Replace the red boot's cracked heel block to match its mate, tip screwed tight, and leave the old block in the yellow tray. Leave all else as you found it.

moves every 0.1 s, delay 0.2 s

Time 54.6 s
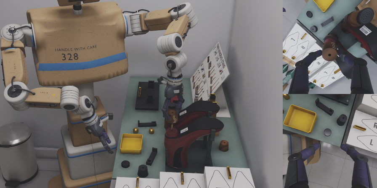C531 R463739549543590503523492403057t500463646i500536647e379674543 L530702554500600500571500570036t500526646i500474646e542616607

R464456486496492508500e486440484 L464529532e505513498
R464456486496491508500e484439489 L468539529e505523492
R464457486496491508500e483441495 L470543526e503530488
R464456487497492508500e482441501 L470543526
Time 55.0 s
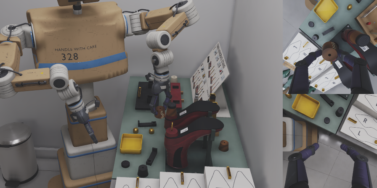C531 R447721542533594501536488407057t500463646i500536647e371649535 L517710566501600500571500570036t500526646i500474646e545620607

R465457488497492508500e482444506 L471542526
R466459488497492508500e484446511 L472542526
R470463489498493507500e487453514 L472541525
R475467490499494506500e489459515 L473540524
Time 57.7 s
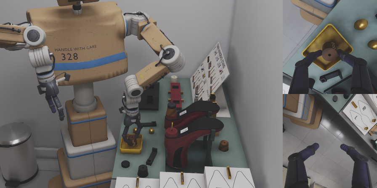C531 R421690532515599498557490418057t500463646i500536647e358611543 L490766590500600500571500570036t500526646i500474646e532662594

hold
Lt500487496i500520494
Lt500496499i500507499
L499499501500499500500t500501500i500499500
L499496501t500503500i500497500
L500484501500500500500t500505500i500495500
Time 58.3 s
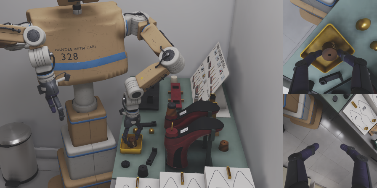C531 R421690532515599498557490418057t500463646i500536647e358611543 L490767590500600500571500570037t500526646i500473647e532663594

L502469499499502500500t500510500i500491500e505475497
L507457493498504500500t500508500i500493500e510463499
L512448486497507501500e516455505
L517446482496509501500
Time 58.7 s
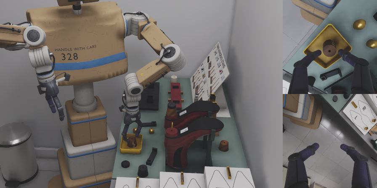C531 R421690532515599498557490418057t500463646i500536647e358611543 L490758590500600499572501569052t500534646i500466647e534653593

L520447479496511500500
L521449477495511500500
L521448477495511500500
L524450479495512500500
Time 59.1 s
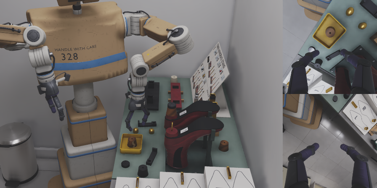C531 R421690532515599498557490418057t500463646i500536647e358611543 L498735581498600493581506558057t500537646i500464647e543634600

L528452481494512500500e520471532
L536455486493513499500e522476538
L543460492493514499500e523483543
L548469499494513499500
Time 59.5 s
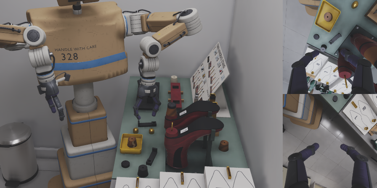C531 R421690532515599498557490418057t500463646i500536647e358611543 L510714571496599484590511542057t500537646i500464647e552621615

L552477505494512498500
L555485511494512497500
L557490515494512497500
L556495518494511497500
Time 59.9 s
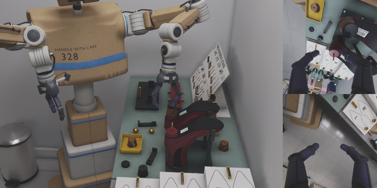C531 R421690532515599498557490418057t500463646i500536647e358611543 L531702571493597476597512523057t500537646i500464647e563622637

L557497519494511497500
L557498520495511496500
L556497519495511496500e502511525
L555497518495510496500
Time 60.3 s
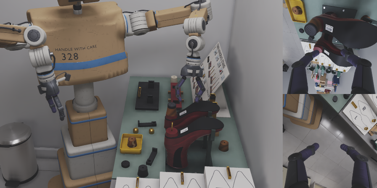C531 R421690532515599498557490418057t500463646i500536647e358611543 L557700579491594468599511505057t500537646i500464647e568631656

L556497519495510495500
L556497520495510495500
L554498519495510495500
L546504515496508495500
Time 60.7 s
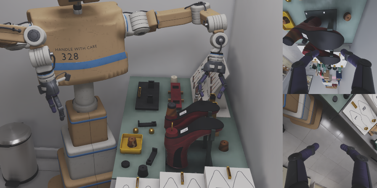C531 R421690532515599498557490418057t500463646i500536647e358611543 L581699587489592462599507488057t500537646i500464647e568635663

L536511511497506496500
L520521506
L507529502499501498500
L501533500e502518497
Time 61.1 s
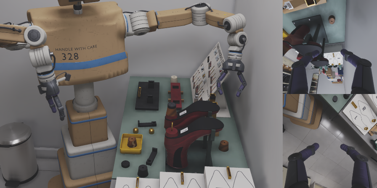C531 R421690532515599498557490418057t500463646i500536647e358611543 L600703592488590458597502477057t500537646i500464647e568635659

L499534500500500499500
L498533499
L497533497
L497532496
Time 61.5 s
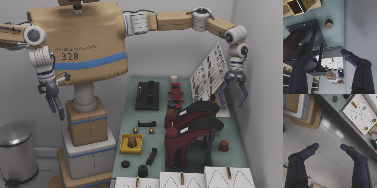C531 R421690532515599498557490418057t500463646i500536647e358611543 L601719592489590458597501476057t500537646i500464647e569642658

L497532496
L497532496
L496532495
L496533495
